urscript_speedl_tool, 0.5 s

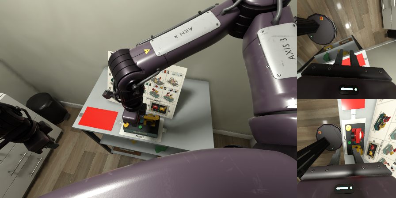R -52 488 224, 0 100 0, 18 0 98, 40. L -362 496 128, 0 100 0, -78 0 63, 21. Base. Head -15 56. Camera 688, 0 83 55, 100 0 0

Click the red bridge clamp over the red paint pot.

speedl(in_tool([-0.044, -0.065, -0.039, 0.00, 0.00, 0.00]), a=5) # right
rq_move(163) # right
speedl(in_tool([0.000, 0.000, 0.000, 0.00, 0.00, 0.00]), a=5) # left
rq_move(207) # left
set_base([0.000, 0.000, 0.000])
set_head([0.00, 0.00])
